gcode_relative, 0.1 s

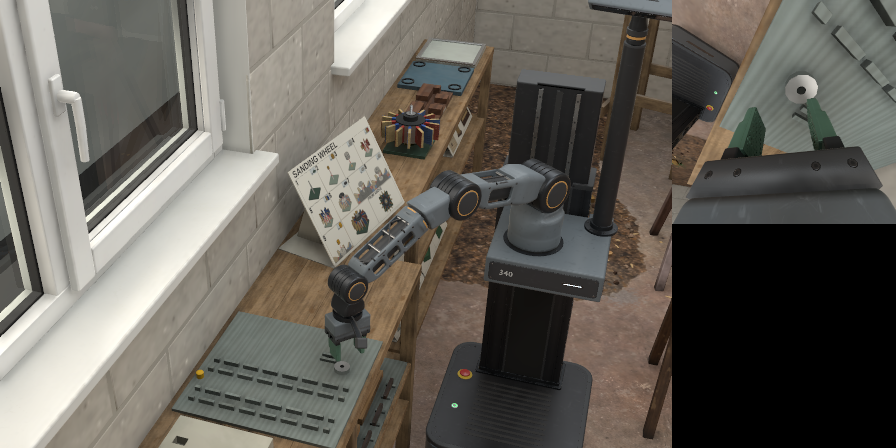R 568 -358 54, 1 0 -100, 73 -69 1, 53. Base. Camera 2146 152 1437, -80 -27 -53, -32 95 0

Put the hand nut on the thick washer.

M100 (base) 11.7 0.0 -0.1
